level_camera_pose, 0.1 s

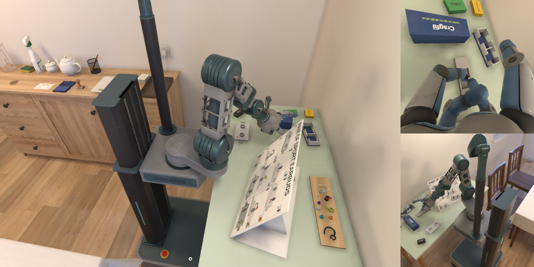R 333 772 880, 60 74 30, 41 4 -91, 11, tips 0 -16 158, 93 0 158, 0 14 157, 24 0 99. Base. Camera 864, -3 66 75, 100 5 0
R583693470560574530541504409011t500500500i500500500m500500500r500500500 B500500500

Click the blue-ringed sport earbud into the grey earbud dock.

R581693472554574540555504417000t500503498m500493497r500500501
